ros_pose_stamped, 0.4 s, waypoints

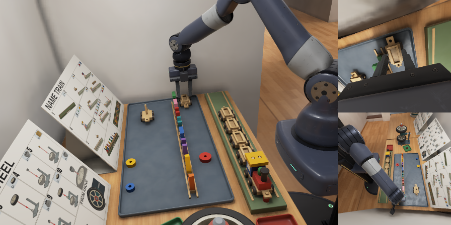R 437 -373 52, 1 0 -100, -100 -1 -1, 37. Base. Camera 518 661 601, -1 -85 -52, -99 7 -10
pose: {position: {x: 0.4372, y: -0.3735, z: 0.0520}, orientation: {x: -0.711, y: 0.703, z: -0.004, w: 0.001}}
gripper: {position: 0.0370}
base: {forward: 0.0000, left: 0.0000, turn_left: 0.000}

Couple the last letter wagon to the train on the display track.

pose: {position: {x: 0.4381, y: -0.3725, z: 0.0421}, orientation: {x: -0.711, y: 0.703, z: -0.004, w: 0.001}}
gripper: {position: 0.0170}
base: {forward: 0.0002, left: -0.0002, turn_left: 0.000}
